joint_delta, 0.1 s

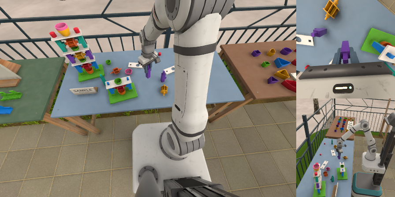R joints -13 21 115 0 44 -22, 509 106 156, 0 0 -100, -58 82 0, 23. Torso joints 410. Base. Camera -11 145 704, 49 -4 -87, -8 -100 0

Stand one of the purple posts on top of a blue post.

R480480497500523425491 B500500500
